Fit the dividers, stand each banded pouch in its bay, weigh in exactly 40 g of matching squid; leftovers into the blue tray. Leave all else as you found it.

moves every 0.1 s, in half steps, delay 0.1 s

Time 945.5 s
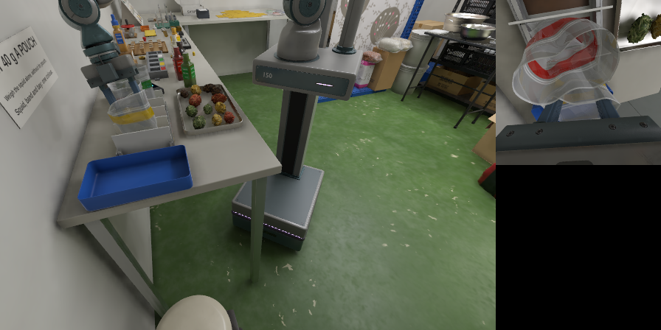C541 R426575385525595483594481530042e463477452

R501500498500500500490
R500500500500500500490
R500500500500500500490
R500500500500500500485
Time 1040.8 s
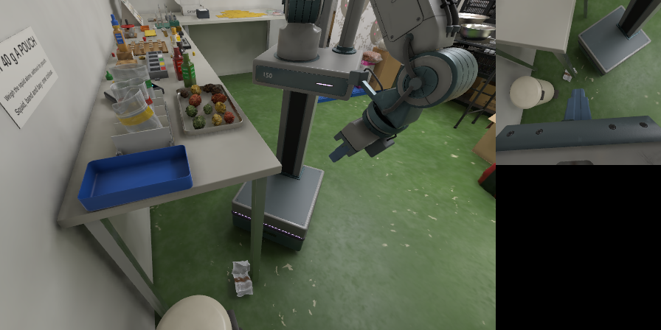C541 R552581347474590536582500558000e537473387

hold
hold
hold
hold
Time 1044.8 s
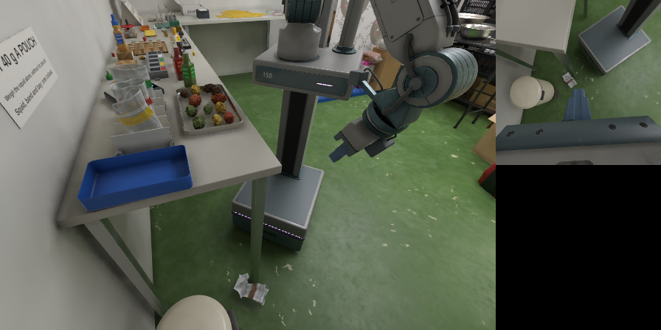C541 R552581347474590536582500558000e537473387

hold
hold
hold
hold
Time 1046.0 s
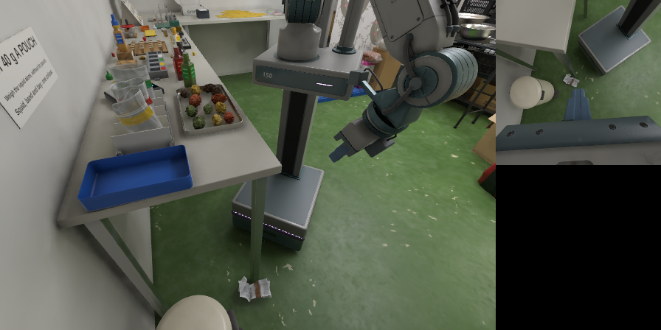C541 R552581347474590536582500558000e537473387

hold
hold
hold
hold
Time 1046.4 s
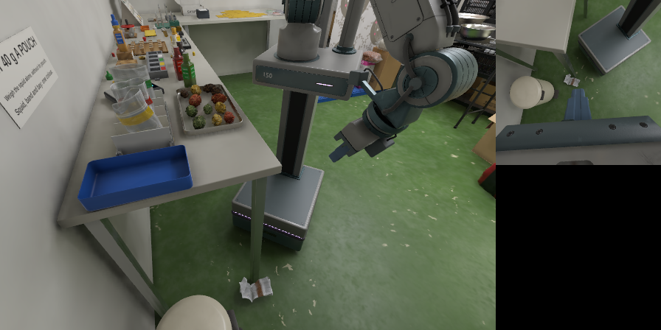C541 R552581347474590536582500558000e537473387

hold
hold
hold
hold
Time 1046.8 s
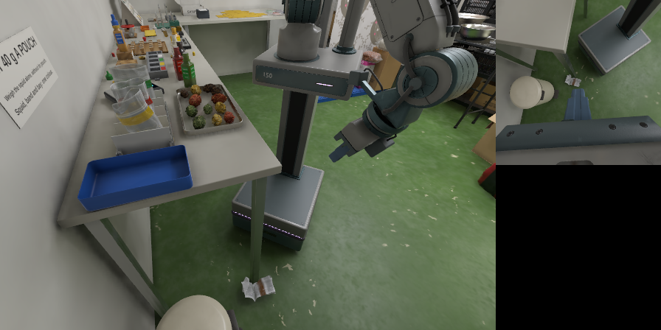C541 R552581347474590536582500558000e537473387

hold
hold
hold
hold
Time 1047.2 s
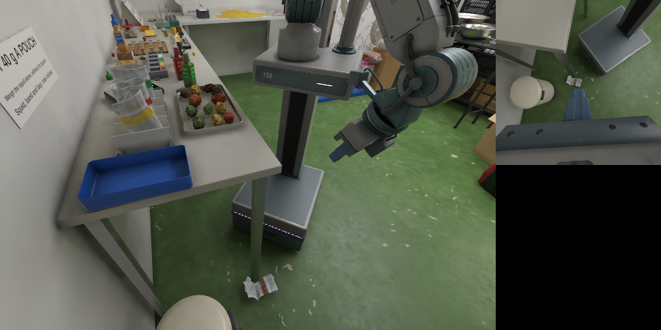C541 R552581347474590536582500558000e537473387

hold
hold
hold
hold
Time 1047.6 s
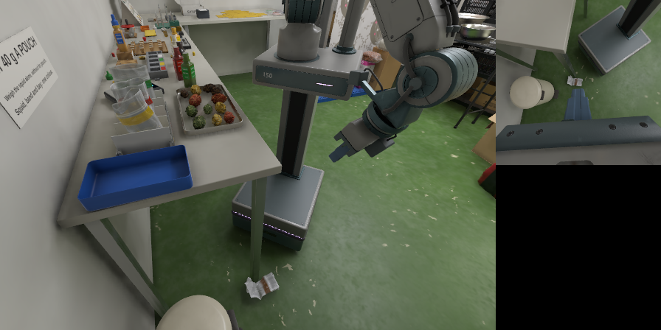C541 R552581347474590536582500558000e537473387

hold
hold
hold
hold
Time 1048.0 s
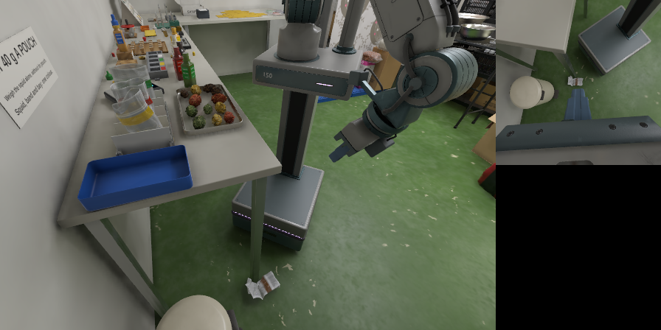C541 R552581347474590536582500558000e537473387

hold
hold
hold
hold
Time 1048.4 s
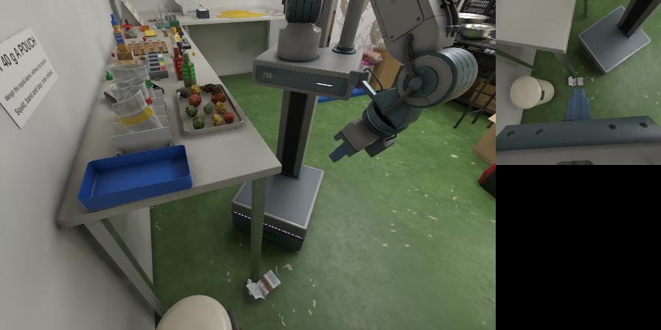C541 R552581347474590536582500558000e537473387

hold
B493500500
B480500500
B464500500
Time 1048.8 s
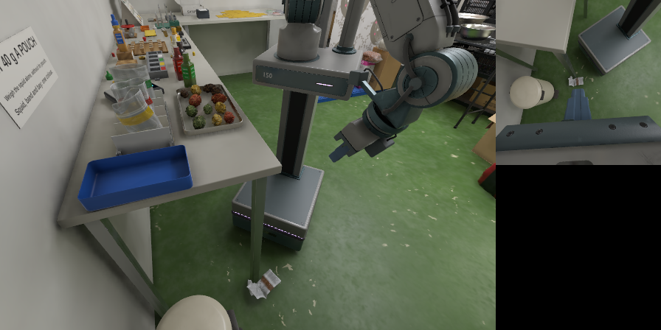C541 R552582347475590536582500558000e538473388

B450500500
B442500500
B441500500
B446500500
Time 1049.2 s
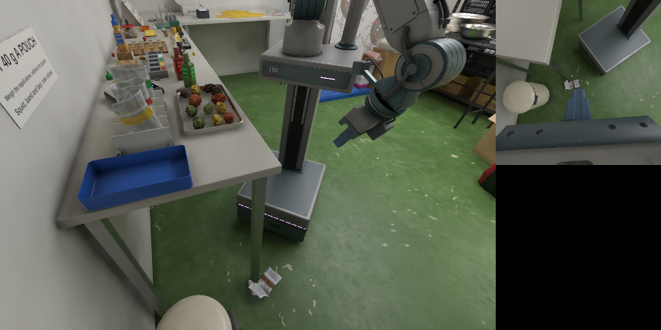C541 R559581364475590536582500558000e545473404

B457500500
B472500500
hold
hold
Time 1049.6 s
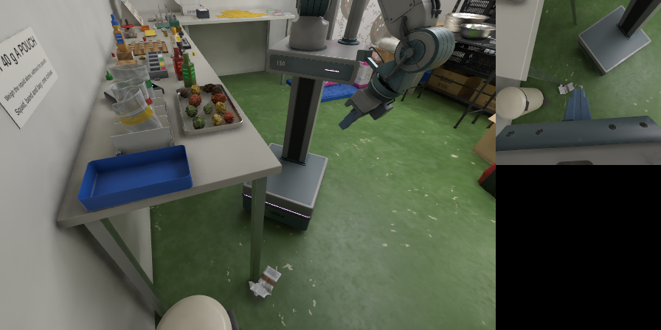C541 R567581381474590536581500558000e553473421

hold
hold
hold
hold
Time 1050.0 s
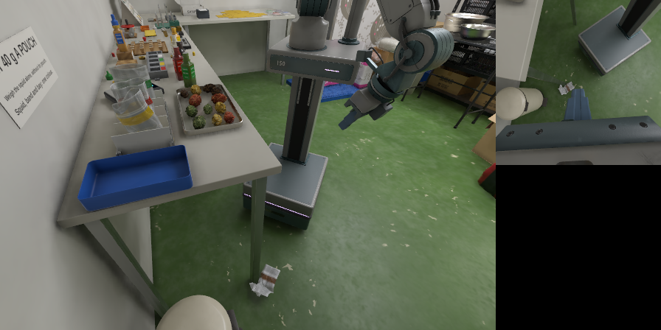C541 R567581381474590536582500558000e553473421

hold
hold
hold
hold
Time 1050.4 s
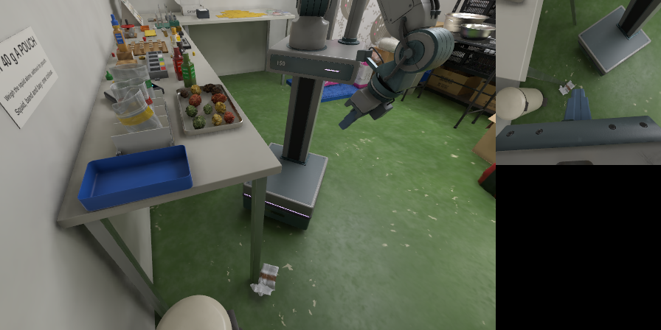C541 R567581381474590536582500558000e553473421

R500506500e500506500
R500514500e500514500
R500524500e500524500
R500532500e500532500
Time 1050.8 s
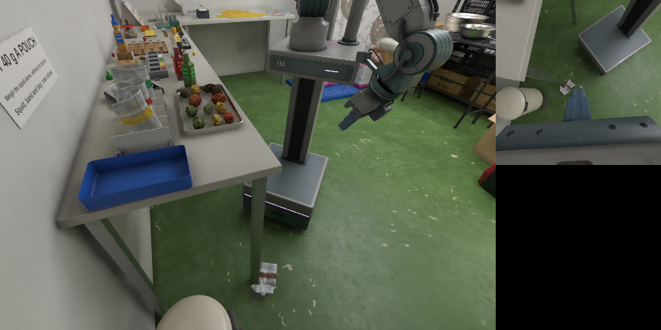C541 R567583381474590536582500558000e553474421

R500540500e500540500
R500546500e500546500
R500554500e500550498
R500554500e500550496
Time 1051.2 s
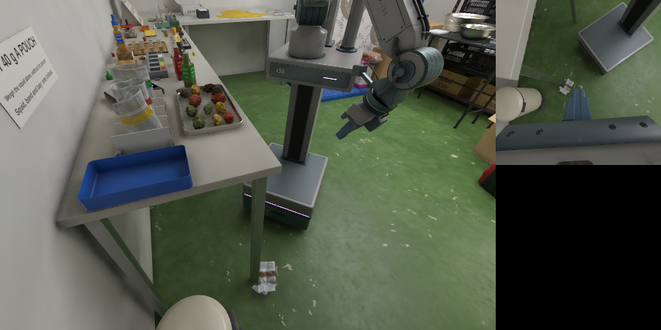C541 R567591381474590536582500558000e553482421

R500546500e500544498
R500540500e500540502
R500540502e500540502
R500542500e500542500
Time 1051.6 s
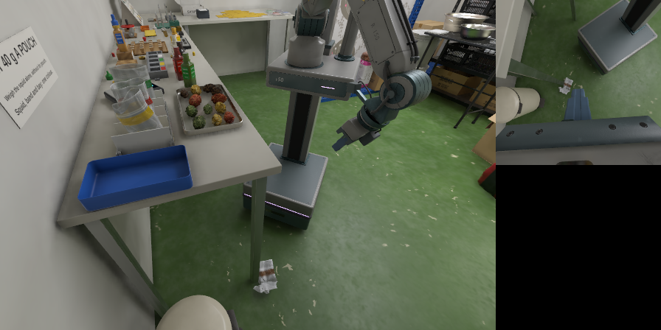C541 R567601381474590536582500558000e553491420

R500542500e500542500
R500544500e500544500
R500542500e500544502
R500544500e500544500
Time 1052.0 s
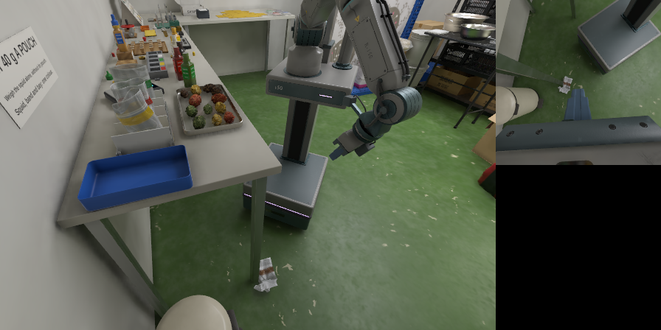C541 R567610381474590536582500558000e553500420

R500542500e500542500
R500542502e500542500
R500540500e500542502
R500544500e500544500
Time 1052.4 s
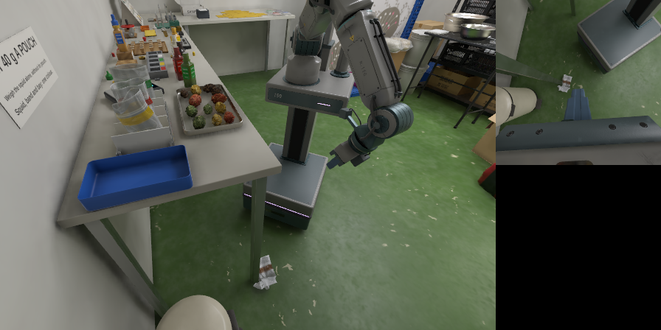C541 R567618381474590536582500558000e553509420

R500544500e500544500
R500546500e500544500
R500542500e500544500
R500542500e500544500
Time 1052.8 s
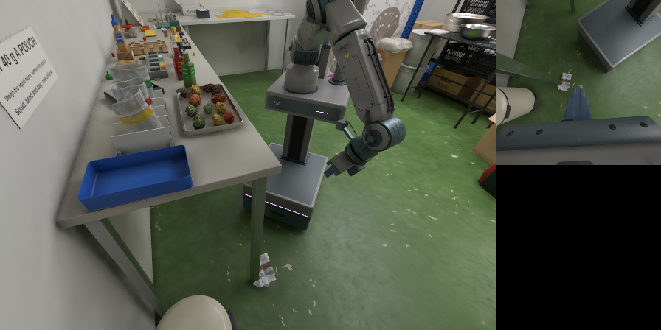C541 R567627381474590536582500558000e553518420

R498544500e500544500
R498544500e500544500
R500544500e500544500
R502544500e500544500
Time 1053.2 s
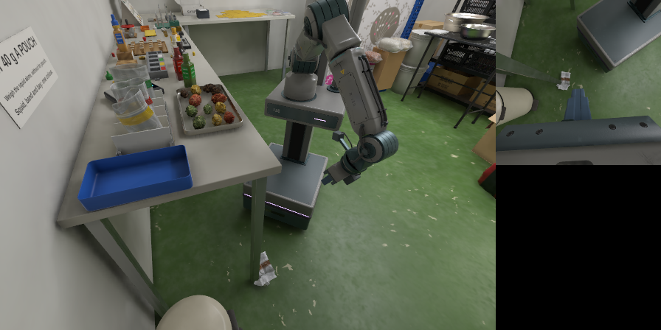C541 R567636381474590536582500558000e553527420

R500542500e500542500
R500540500e500540500
R500538500e500540502
R500542500e500544502
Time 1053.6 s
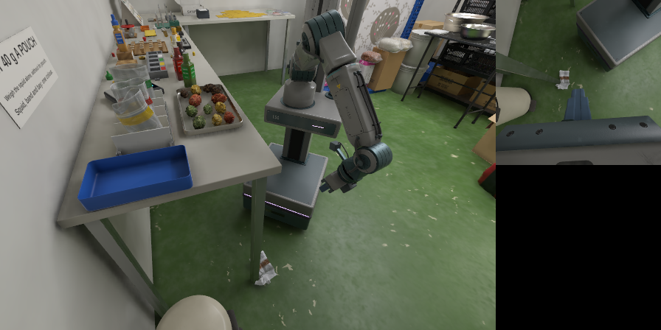C541 R567645381474590536582500558000e553536420

R500544502e500544502
R500538502e500540502
R500530500e500534504
R500520500e500526502
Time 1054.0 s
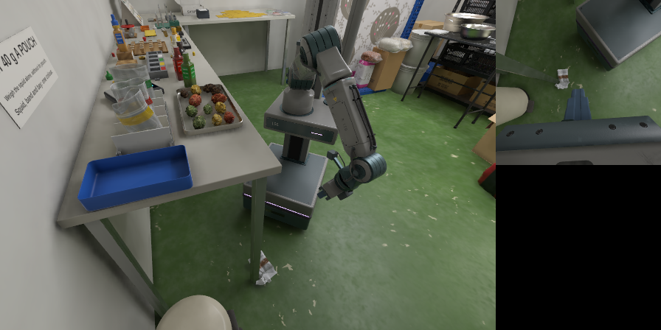C541 R567653381474590536581500558000e553544421

R498512500
hold
hold
R500502500
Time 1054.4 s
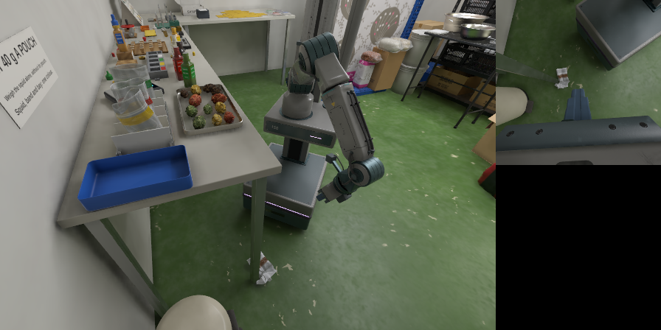C541 R567656381474590536581500558000e553547421

hold
hold
hold
hold
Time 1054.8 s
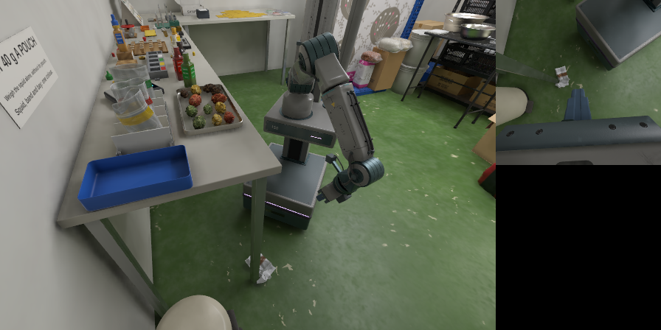C541 R567656381474590536582500558000e553547421

hold
hold
hold
hold
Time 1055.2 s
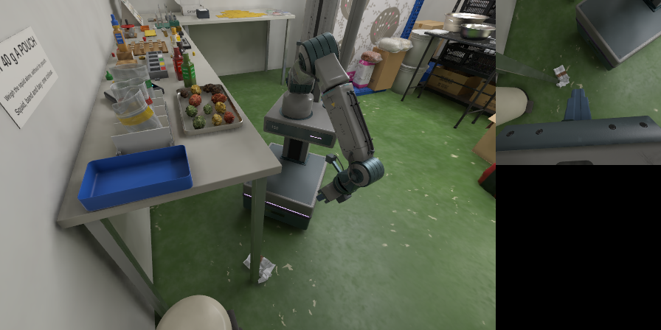C541 R567656381474590536582500558000e553547421

hold
hold
R500506500e500506500
R500514500e500514500
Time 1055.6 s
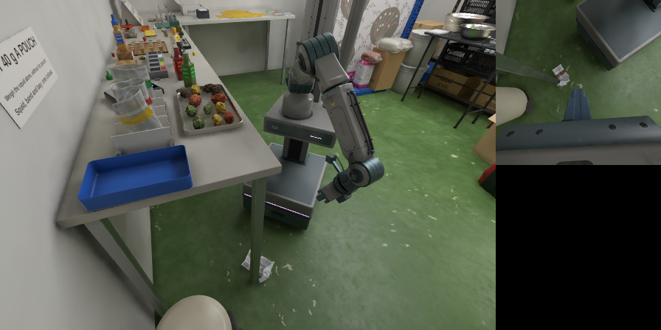C541 R567656381474590536582500558000e553547421

R500524500e500524500
R500532500e500532500
R500540500e500540500
R500546500e500546498
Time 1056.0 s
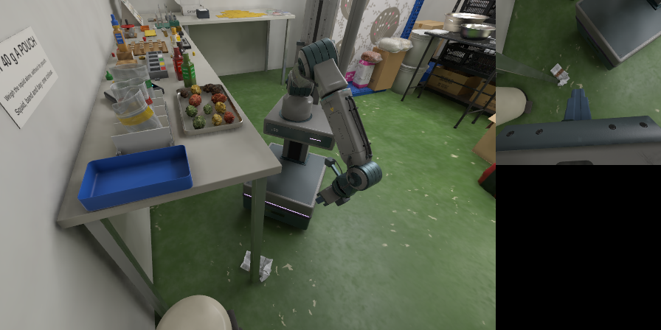C541 R567660381474590536582500558000e553552421

R500554500e500550496
R500550500e500546498
R500544500e500542500
R500538500e500540502
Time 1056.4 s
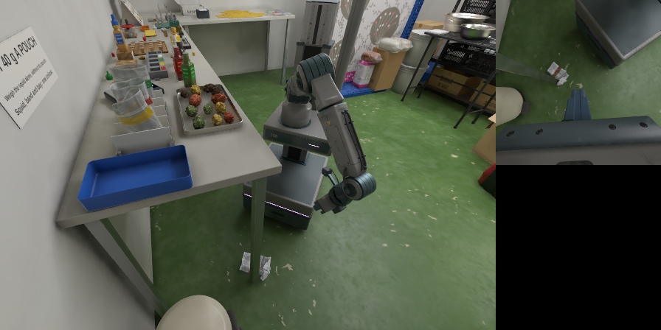C541 R567671381474590536582500558000e553562420

R500542500e500542500
R500542500e500542500
R500542500e500542500
R500542500e500542500
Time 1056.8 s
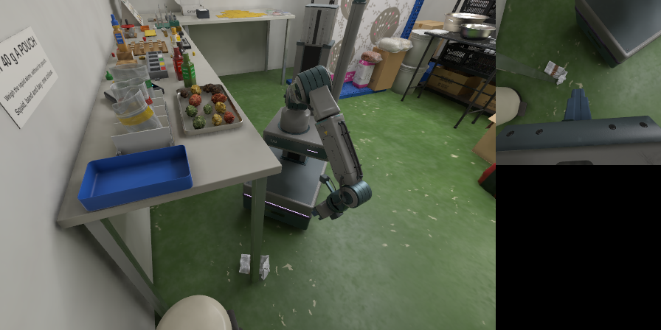C541 R567680381474590536582500558000e553570420

R500540500e500540500
R500540500e500540500
R500540500e500540500
R500540500e500540500
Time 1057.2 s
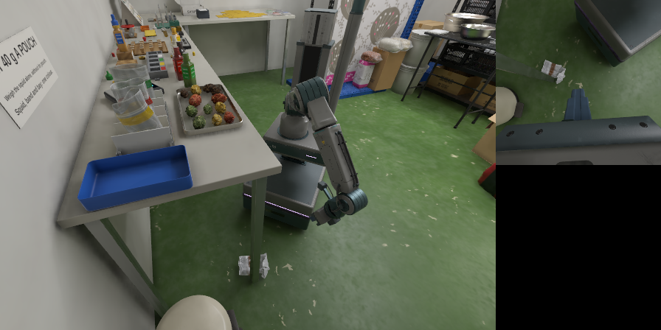C541 R567688381474590536582500558000e553578420

R500540500e500540500
R500540500e500540500
R500540500e500540500
R500536500e500538502
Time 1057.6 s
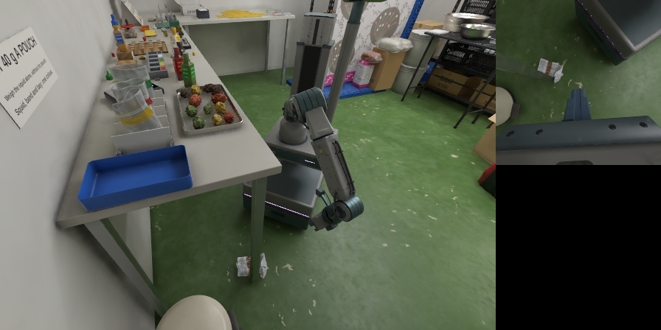C541 R567696381474590536582500558000e553587420

R500540500e500540502
R500544502e500544500
R500546502e500546500
R500544500e500546500
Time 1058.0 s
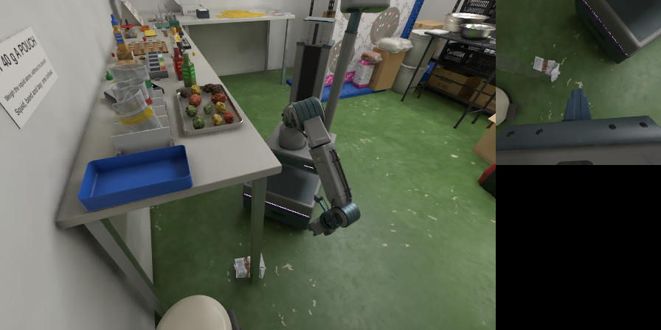C541 R567705381474590536582500558000e553595420

R500542500e500544500
R500544500e500544500
R500544500e500544500
R500544500e500544500
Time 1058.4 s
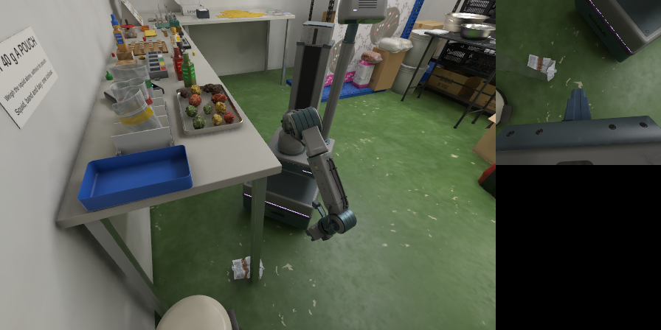C541 R567714381474590536582500558000e553604420

R500544500e500544500
R500544500e500544500
R500540500e500542502
R500534500e500538504
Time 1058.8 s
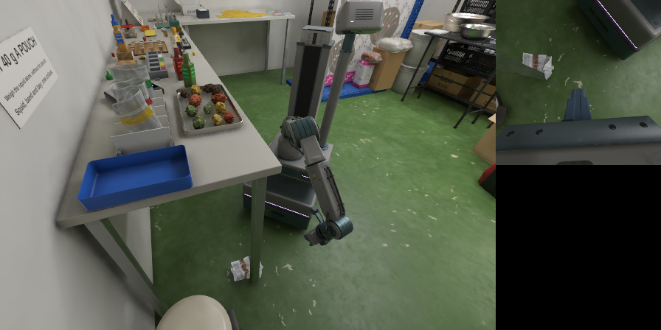C541 R567723381474590536582500558000e553613420

R500526500e500532504
R500518500e500520502
hold
hold
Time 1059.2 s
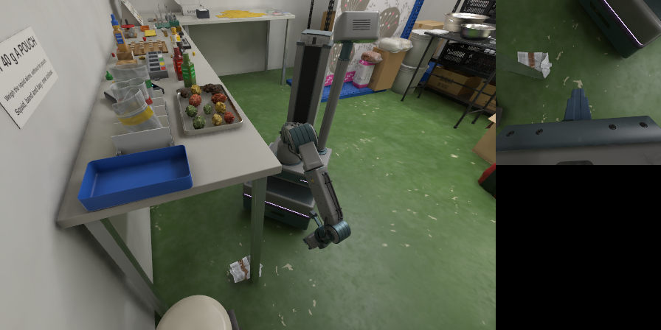C541 R567729381474590536582500558000e553620421

hold
hold
hold
hold
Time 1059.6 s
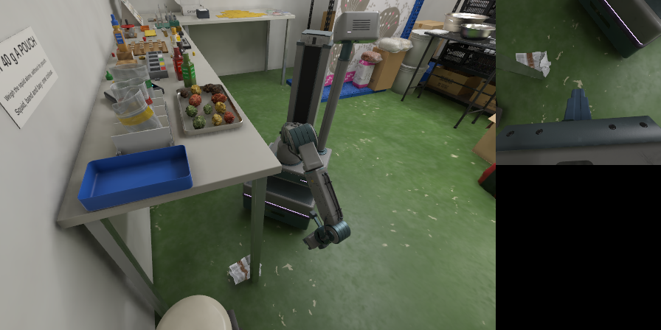C541 R567729381474590536582500558000e553620421

hold
hold
hold
hold
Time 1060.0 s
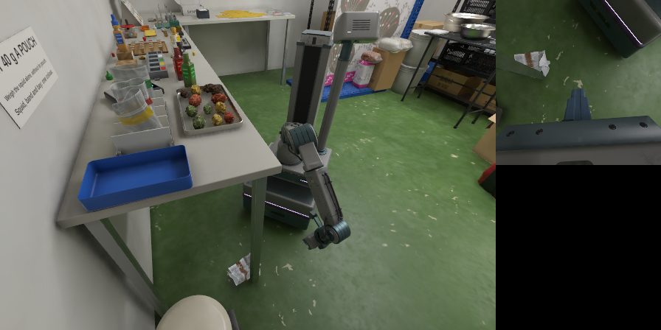C541 R567729381474590536582500558000e553620421

hold
hold
hold
hold
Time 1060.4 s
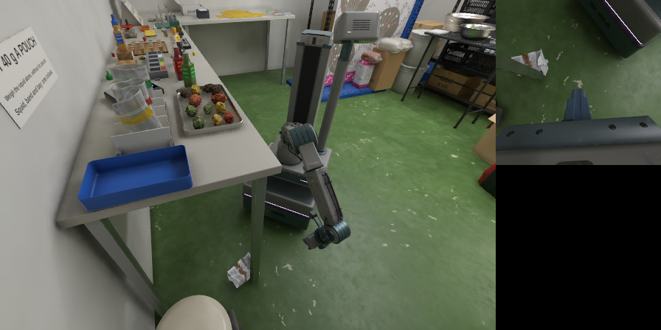C541 R567729381474590536582500558000e553620421

hold
hold
hold
hold
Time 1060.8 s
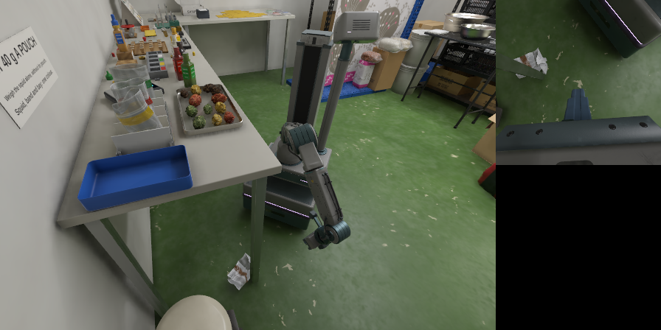C541 R567729381474590536582500558000e553620421

hold
hold
hold
hold
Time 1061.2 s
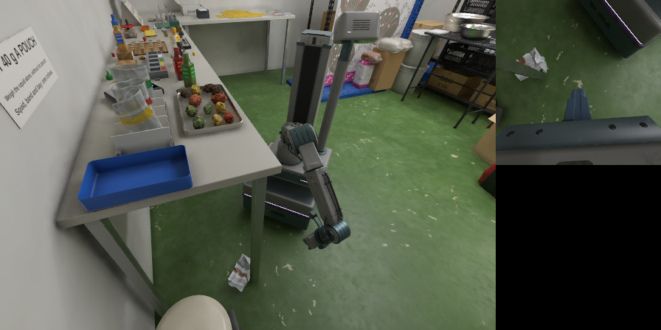C541 R567729381474590536582500558000e553620421

hold
hold
hold
hold
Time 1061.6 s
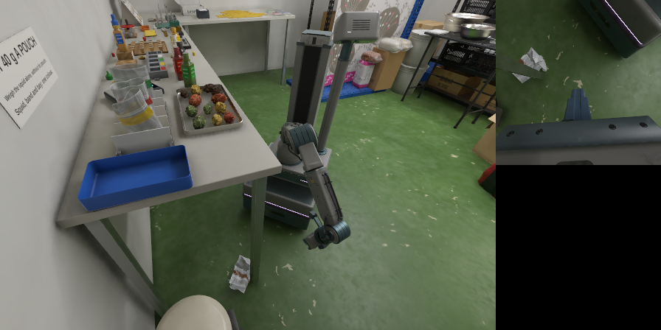C541 R567729381474590536582500558000e553620421

hold
hold
hold
hold
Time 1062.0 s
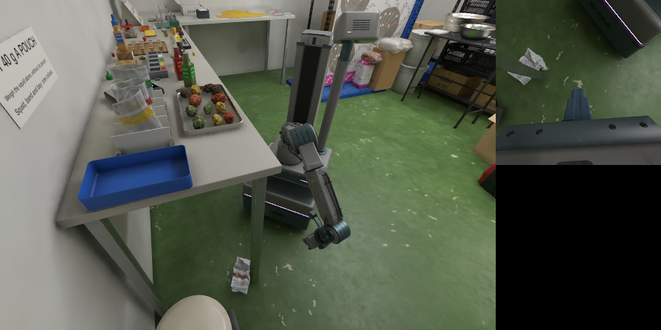C541 R567729381474590536582500558000e553620421

hold
hold
hold
hold
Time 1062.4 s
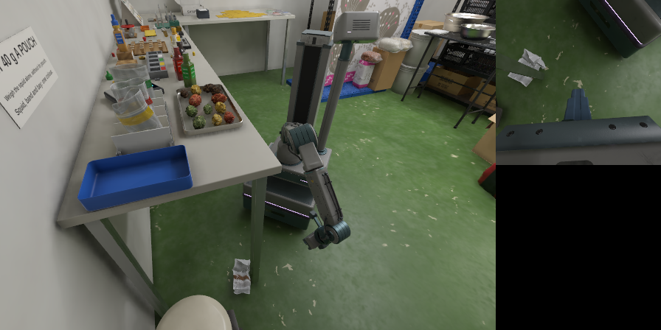C541 R567729381474590536582500558000e553620421

hold
hold
hold
hold
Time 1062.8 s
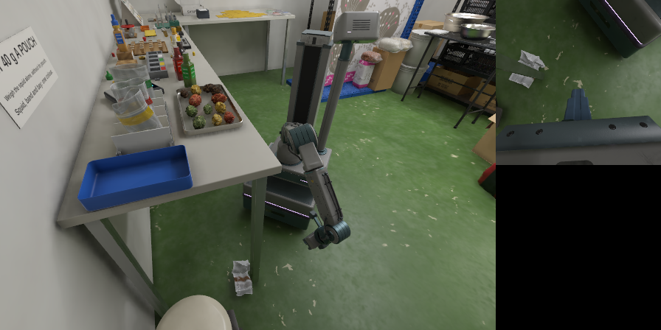C541 R567729381474590536582500558000e553620421

hold
hold
hold
hold
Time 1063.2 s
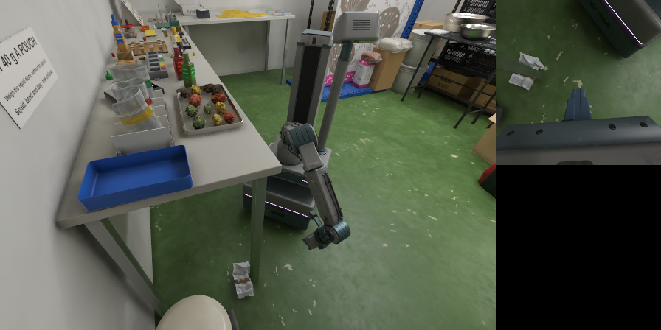C541 R567729381474590536582500558000e553620421

hold
hold
hold
hold
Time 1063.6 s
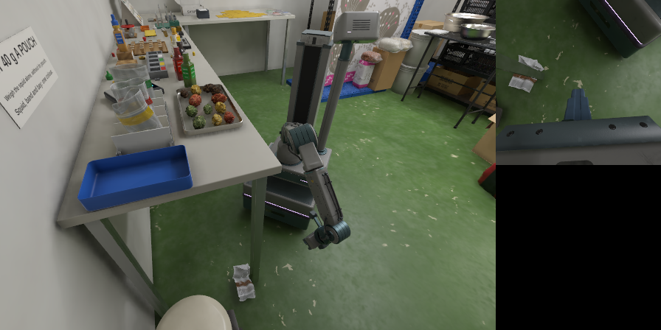C541 R567729381474590536582500558000e553620421

hold
hold
hold
hold
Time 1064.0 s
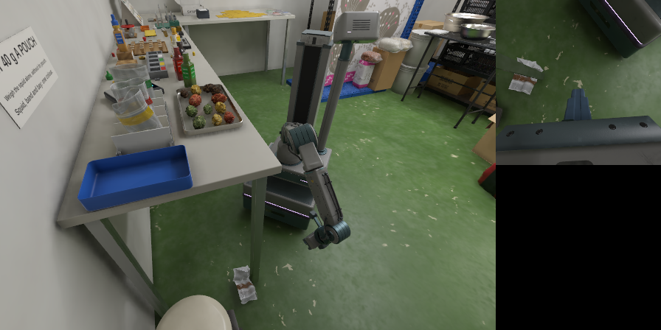C541 R567729381474590536582500558000e553620421

hold
hold
hold
hold
